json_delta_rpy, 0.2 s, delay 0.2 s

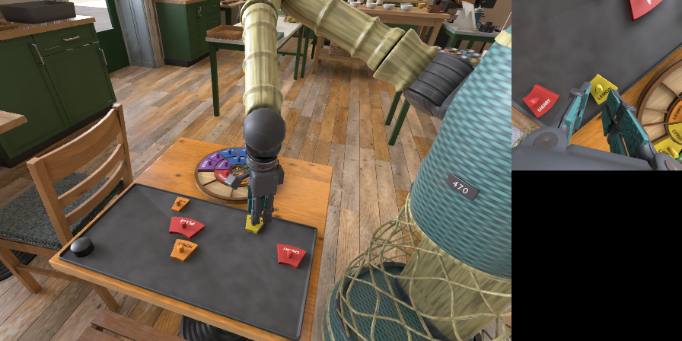R 551 -204 810, 0 0 -100, -14 -99 0, 30. Base. Camera 742 229 1299, -30 -74 -61, -93 36 3

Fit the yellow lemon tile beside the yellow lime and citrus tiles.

{"arm": {"position": {"x": -1.3, "y": 0.0, "z": -14.4}}}
